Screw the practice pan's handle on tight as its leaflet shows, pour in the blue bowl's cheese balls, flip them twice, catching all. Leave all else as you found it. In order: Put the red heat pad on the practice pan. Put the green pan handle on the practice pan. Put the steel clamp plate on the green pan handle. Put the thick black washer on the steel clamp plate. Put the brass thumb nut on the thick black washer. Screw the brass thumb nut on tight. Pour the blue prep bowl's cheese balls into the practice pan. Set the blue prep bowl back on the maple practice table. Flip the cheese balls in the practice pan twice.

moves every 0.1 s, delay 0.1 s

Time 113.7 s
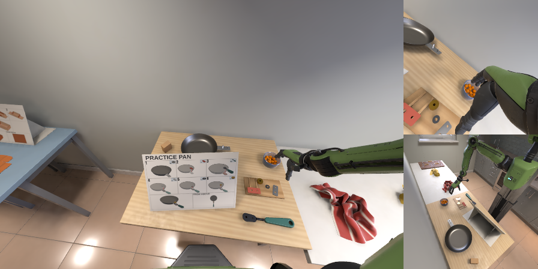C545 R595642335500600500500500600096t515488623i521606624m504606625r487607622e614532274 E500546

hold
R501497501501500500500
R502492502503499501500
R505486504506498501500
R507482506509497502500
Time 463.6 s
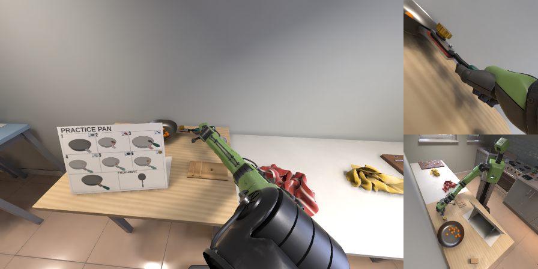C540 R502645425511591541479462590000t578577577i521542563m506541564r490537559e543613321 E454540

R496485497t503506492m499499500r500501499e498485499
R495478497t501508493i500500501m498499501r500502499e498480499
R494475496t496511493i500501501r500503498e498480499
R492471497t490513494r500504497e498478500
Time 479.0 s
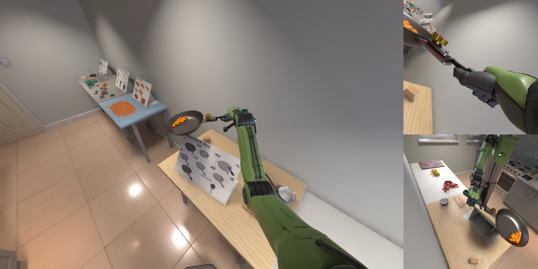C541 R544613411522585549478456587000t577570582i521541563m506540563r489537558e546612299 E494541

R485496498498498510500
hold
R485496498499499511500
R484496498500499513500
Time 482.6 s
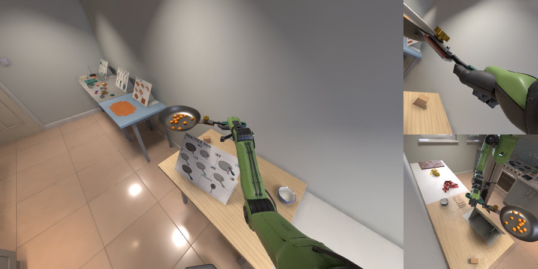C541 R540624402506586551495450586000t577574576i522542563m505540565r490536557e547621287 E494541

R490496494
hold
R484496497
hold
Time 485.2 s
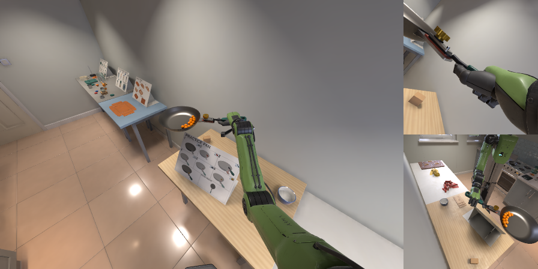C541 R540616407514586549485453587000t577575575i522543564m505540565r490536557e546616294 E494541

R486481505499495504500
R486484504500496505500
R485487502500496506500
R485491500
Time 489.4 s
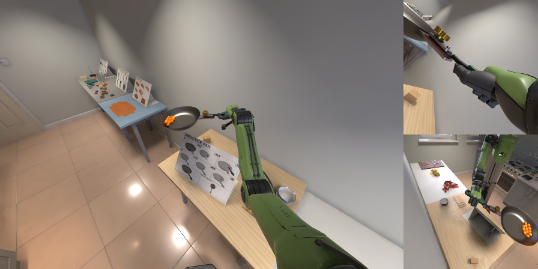C541 R541611410519586548479456587000t577575575i522543564m505540565r490536557e545611300 E494541

R479407487503502519500
R478364470508509536500
R480356455511515550500
R482446479505504527500
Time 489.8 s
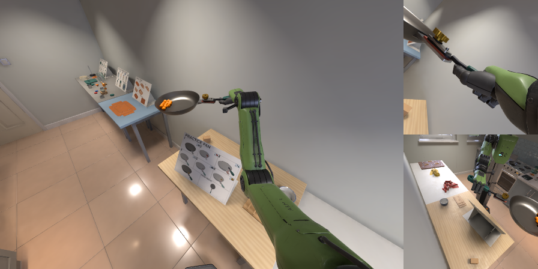C541 R538565401501584555505445584000t577575576i522543564m505540565r490536557e544596310 E494541

R483565519495488491500
R490643531490485481500t497507491i498497500m500500499
R503651516493493494500t496506494i497496500m500502497
R506609497500500507500t492512490i496495500m500501498
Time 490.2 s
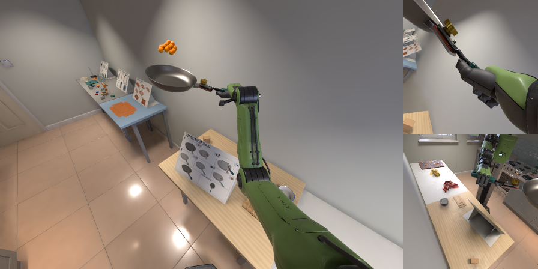C541 R536598407510587549488453587000t579572577i521542564m505540564r490536557e545612300 E494541

R496554486504501516500t489516487
R487518483i500500498m500499500
R480506489t493511489i503504498m500499501
hold
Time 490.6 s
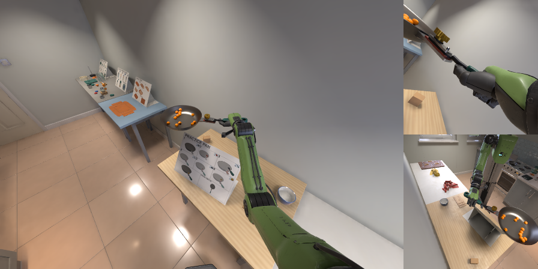C541 R540621405509586550492450586000t578573577i519540563m505540563r490536557e546619293 E494541

Ri502503501m500500501
Rt493513488i502503501
R490497496t493513487i502503501
Ri501503500
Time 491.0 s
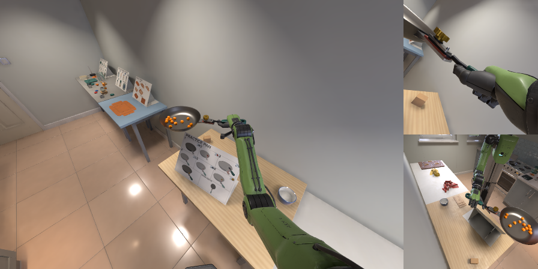C541 R540622404509586550492451587000t577574577i522543564m505540564r490536557e546619291 E494541

R485495495502498510500t494512487i499501499
Rt494512487i497499498
hold
hold
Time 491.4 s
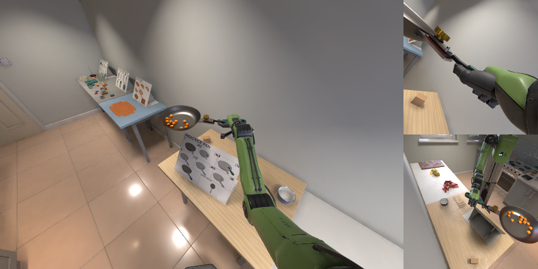C541 R540622405509586550492451587000t577575575i520543564m505540564r490536557e546619292 E494541

hold
R488496496
hold
hold
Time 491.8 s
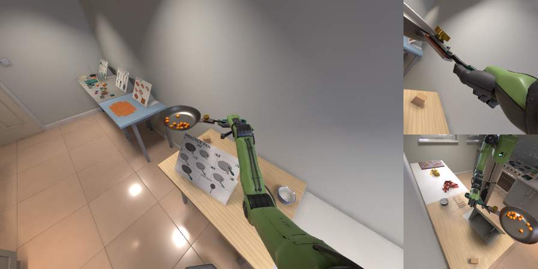C541 R540622405509586550492450586000t578575575i519543564m505540564r490536557e546619291 E494541

hold
hold
hold
hold
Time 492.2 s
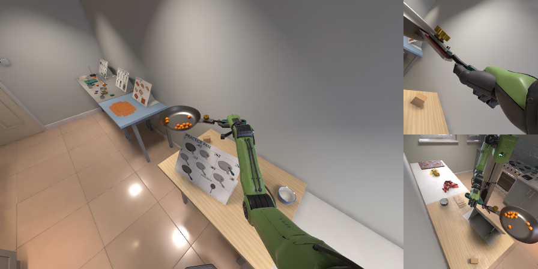C541 R540622404509586550492450586000t578574575i519543564m505540564r490536557e546619291 E494541

hold
hold
hold
hold
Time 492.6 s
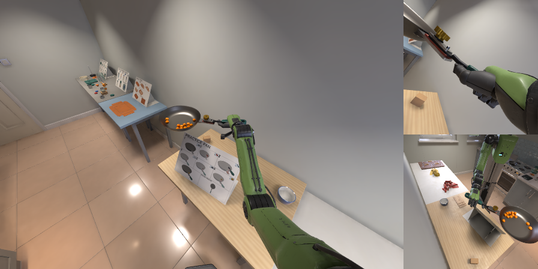C541 R540622404509586550492450586000t578574575i519543564m505540564r490536557e546619291 E494541

hold
hold
hold
hold
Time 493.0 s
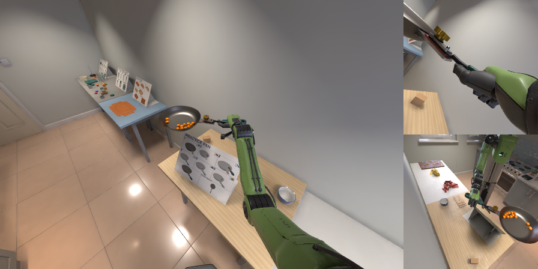C541 R540622405509586550492450586000t578574575i519543564m505540564r490536557e546619291 E494541

R495499496501500510500
R506501495501502510500
R518505493500504510500
R526506492500505509500
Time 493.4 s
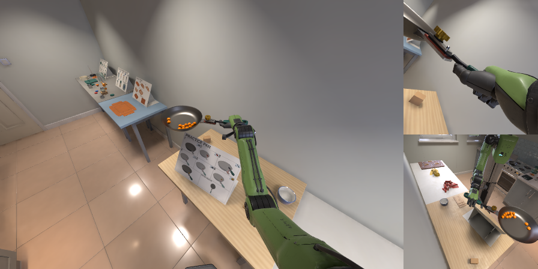C541 R545623404510586550494450587000t577575575i519543564m505540564r490536557e551620290 E494541

R530507492500505509500
R530507492501506509500
R528507491501505510500
R528507491501505509500
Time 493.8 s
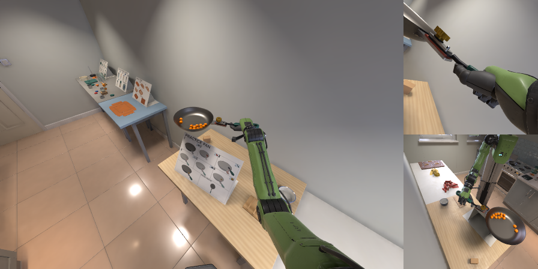C541 R562627401516586548503451587000t578574575i519543564m505540564r490536557e561620286 E494541

R528508491501505509500
R529508491501505509500
R528507491501505510500
R528508491501505510500
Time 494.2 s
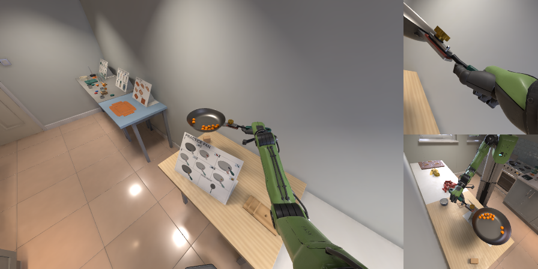C541 R581631397522587545512452587000t578574575i519543564m505540564r490536557e570619283 E494541

R528508491502505509500
R528508491502504509500
R528508490502504509500
R528508490502505510500
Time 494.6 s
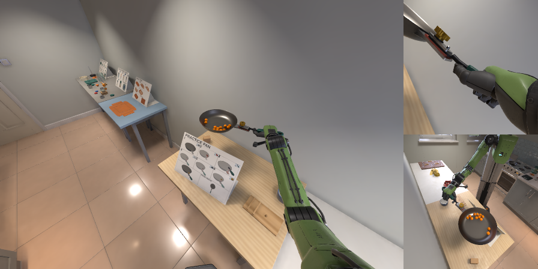C541 R596634394527587542519453586000t578574575i519543564m505540564r490536557e579617279 E494541

R529507490503505510500
R527507490503504510500
R522507491503503510500
R514505493503502510500
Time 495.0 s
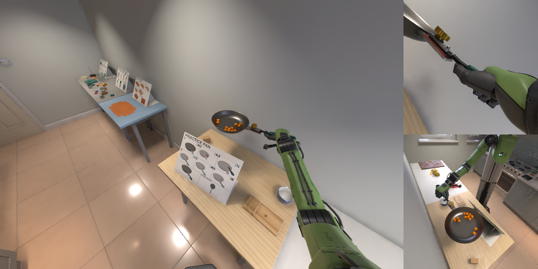C541 R612637390531587539527453584000t577575575i519543564m505540564r490536557e585614277 E494541

R503502496
hold
hold
R489500500505497509500
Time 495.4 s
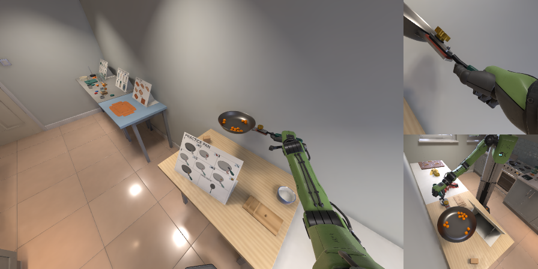C541 R617638388532587538530453583000t578575575i519543564m505540564r490536557e587613276 E494541

R489500499506497509500
R490501499
R491503499506498509500
R491507499e496509500
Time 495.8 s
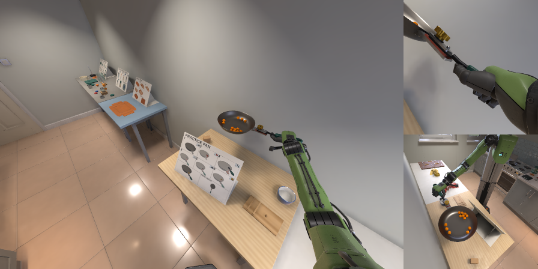C541 R616638389531586540528451583000t578574575i519543564m505540564r490536557e587614275 E494541

R491511499e497512501
R490515499e496516500
R490514499505499508500e497518500
R490513499e498518500
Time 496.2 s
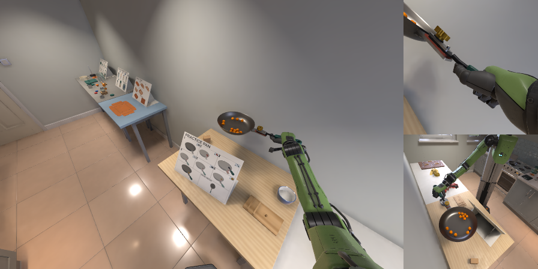C541 R616641389530587540528452583000t578574575i519543564m505540564r490536557e587615275 E494541

R490510499e498518500
R490511498e498518500
R490510498e498518500
R490511498e498518500
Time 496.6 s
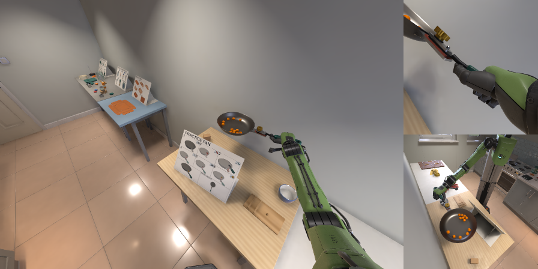C541 R616641389531586540528452583000t578574575i519543564m505540564r490536557e587614275 E494541

R490512499e498518500
R490513499e498518500
R490512499e498518500
R490511498e498518500
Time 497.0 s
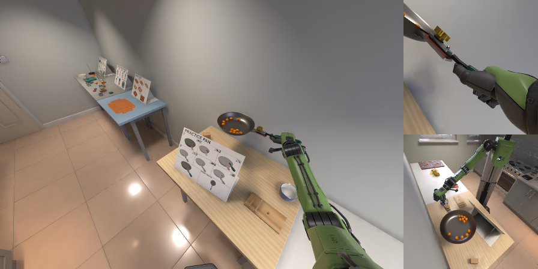C541 R616641389531586540528452583000t578575575i519543564m505540564r490536557e586614275 E494541

R489510498e498518500
R490512498e498518500
R490513499e498518500
R490513499e498518500
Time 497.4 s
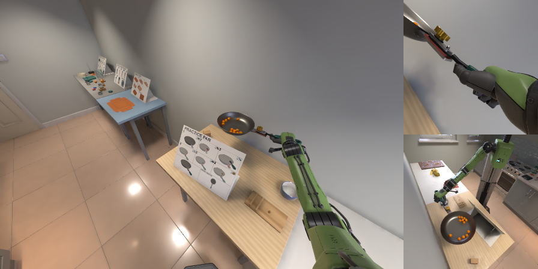C541 R616641389531586540528451583000t578574575i519543564m505540564r490536557e587615275 E494541

R490511499e498518500
R490511498e498518500
R490511498e498518500
R490512498e498518500
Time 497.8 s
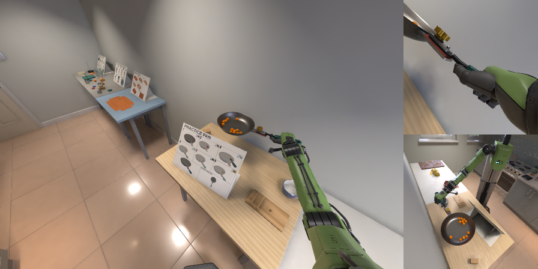C541 R616641389531586540528452583000t578574575i519543564m505540564r490536557e587614275 E494541

R490510499e498518500
R490511499e498518500
R490511499e498518500
R490512498e498518500
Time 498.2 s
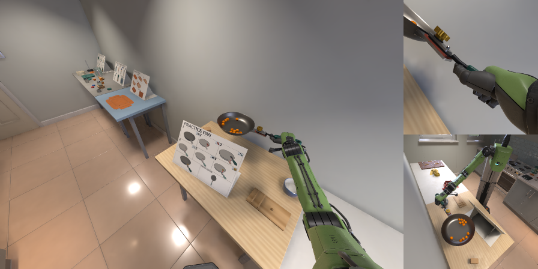C541 R616641389531586540528451583000t578574575i519543564m505540564r490536557e587615275 E494541

R490513498e498518500
R490511499e498518500
R490511499e498518500
R489511499e498518500
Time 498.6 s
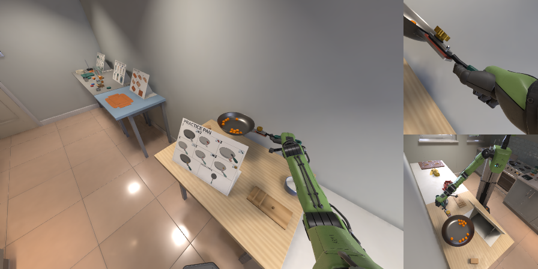C541 R616641389531586540528452583000t578575575i519543564m505540564r490536557e587614275 E494541

R490512499e498518500
R490513498e498518500
R490511499e498518500
R490511499e498518500
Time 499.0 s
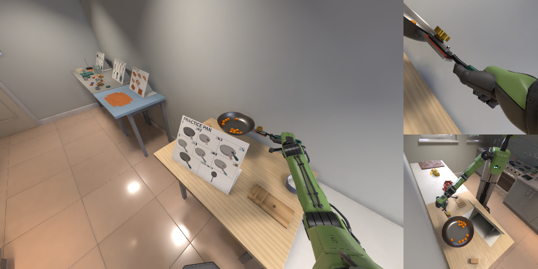C541 R616641389531586540528452583000t578574575i519543564m505540564r490536557e587614275 E494541

R490511499e498518500
R490512498e498518500
R490512498e498518500
R490512499e498518500
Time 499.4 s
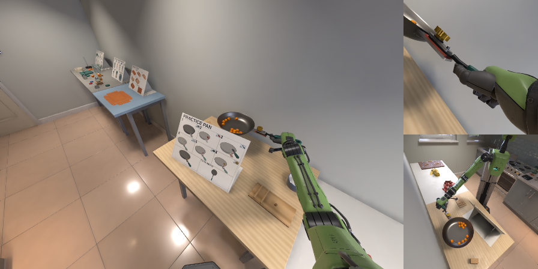C541 R616641389531586540528452583000t578574575i519543564m505540564r490536557e587614275 E494541

R490512499e498518500
R490512499e498518500
R490511499e498518500
R490511499e498518500
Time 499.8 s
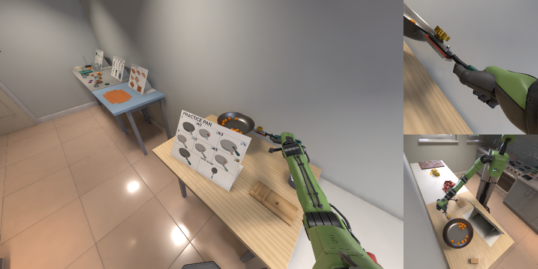C541 R616641389531586540528452583000t578574575i519543564m505540564r490536557e587615275 E494541

R490512499e498518500
R490512498e498518500
R490511498e498518500
R490511499e498518500
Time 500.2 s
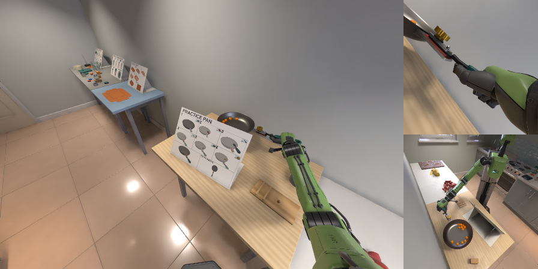C541 R616641389531586540528452583000t578574575i519543564m505540564r490536557e587615275 E494541

R490511499e498518500
R490512499e498518500
R490512499e498518500
R490512499e498518500
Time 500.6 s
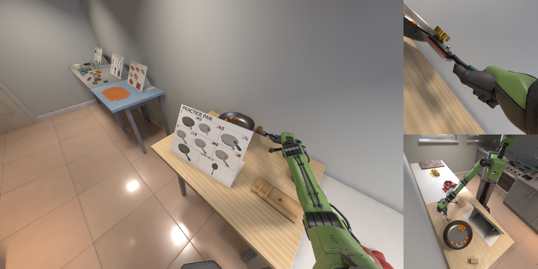C541 R616641389531586540528452583000t578575575i519543564m505540564r490536557e587614275 E494541

R490512499e498518500
R490511499e498518500
R490512499e498518500
R490512499e498518500
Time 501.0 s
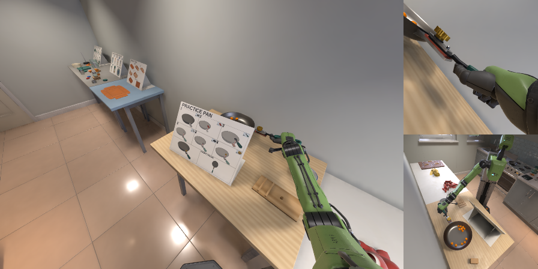C541 R616641389531586540528452583000t578574575i519543564m505540564r490536557e587615276 E494541

R490512499e498518500
R490511499e498518500
R490509499e499518500
R490505499e498517500
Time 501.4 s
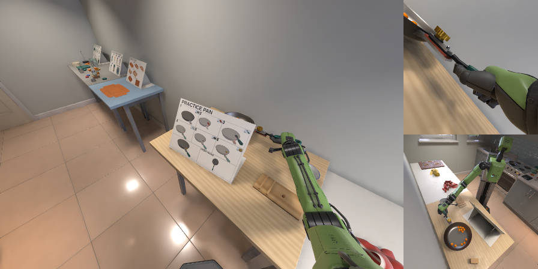C541 R616640389531586540528452583000t578574575i519543564m505540564r490536557e587614276 E494541

Re498513500
Re498510500
Re498511500
Re498511500
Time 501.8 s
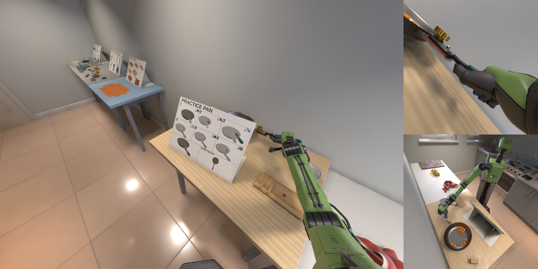C541 R616640389531586540528451583000t578574575i519543564m505540564r490536557e587614276 E494541

R491502499
hold
hold
R490500499504499508500
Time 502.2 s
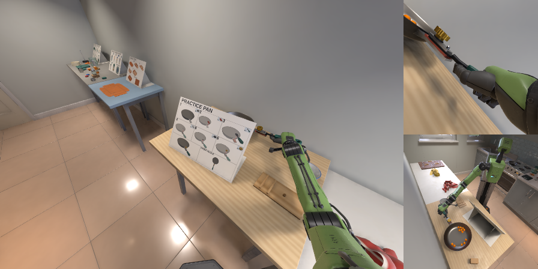C541 R616640389531586540528451583000t578574575i519543564m505540564r490536557e587614275 E494541

R491500499504498509500
hold
Re495499500
R491500498504499509500
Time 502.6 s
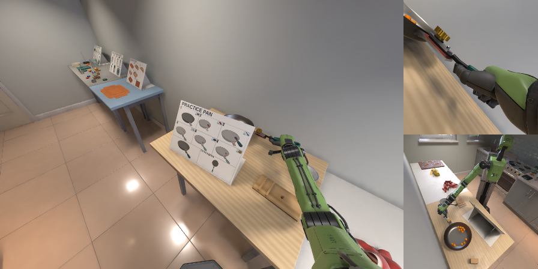C541 R617648389529587540527452584000t578574575i519543564m505540564r490536557e585615276 E494541

hold
hold
R490504501505498508500
R490506504e492502506
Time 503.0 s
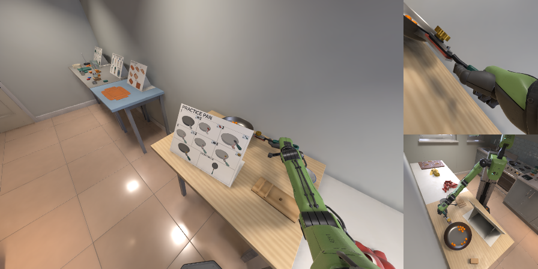C541 R617652389529587540527453584000t578574575i519543564m505540564r490536557e584615277 E494541

R490509506506497507500e492505507
R489512506506497507500e492510506
R490510503e493507504
R489509499505498508500e494508501
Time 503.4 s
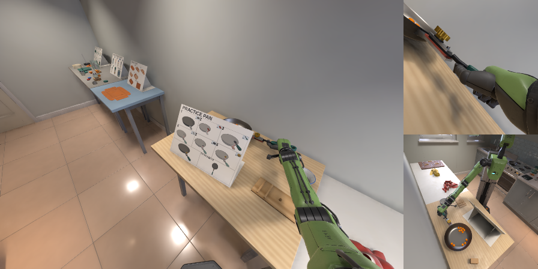C541 R617656392529586542524451584000t578574575i519543564m505540564r490536557e581614280 E494541

R489507497e496508499
R489506497504499509500e496508499
R489505498e496508499
R489504498e497508498
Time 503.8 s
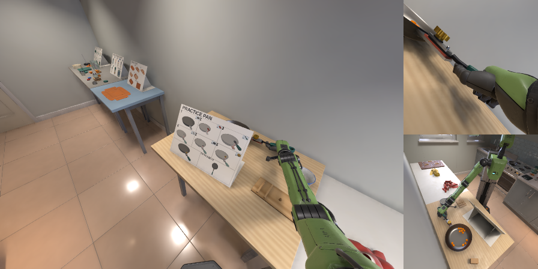C541 R617659392528586542523451584000t578574575i519543564m505540564r490536557e580614281 E494541

Re498508497
R490500497e498508496
Re499508496
Re499508496
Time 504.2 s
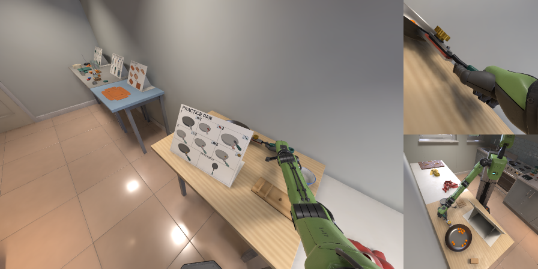C541 R617660392528586542523451584000t578575575i519543564m505540564r490536557e580614282 E494541

hold
Re497503498
R490499497504499508500e498508497
hold
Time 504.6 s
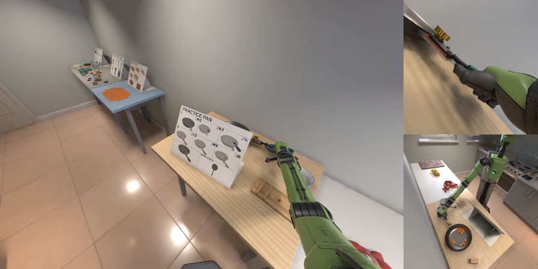C541 R617662392528586542523451584000t579574575i519543564m505540564r490536557e579614283 E494541

Re497504497
R490499498504499508500
Re497505498
R489498498503499508500t493512487i501498501m500499502r500500498
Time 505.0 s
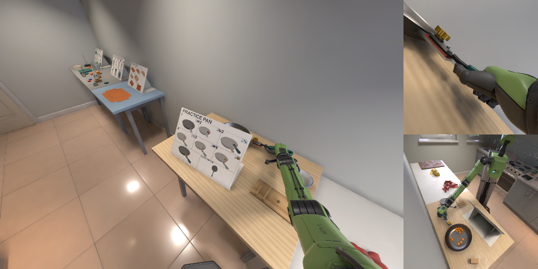C541 R617667393527586542523451584000t578574575i519543564m505540564r490536557e578613286 E494541

Rt490506500i500497505m500500509r500499510e498506496
R490498497504499508500t489505502i500498506m501501511e500511493
Ri501502510m500502511r499500511e502520488
Rt491507499i502502510m500504512r498502512e502518490
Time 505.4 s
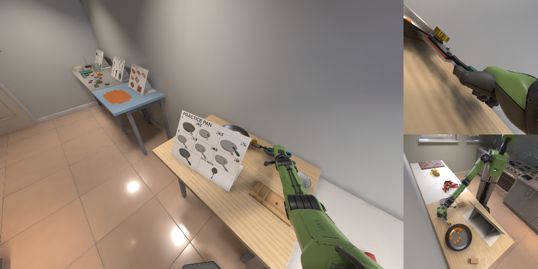C541 R616669393525586544524451584000t574573580i520541570m506540575r490535567e577613287 E494541

Rt491506499i502503510m499505512r498503512e502515493
Rt490506500i501504510m499506512r499504512e502513495
Rt489506501i500506510m500507511r500505512e502512496
Rt489505500i500507510m500508511r500506512e502511497
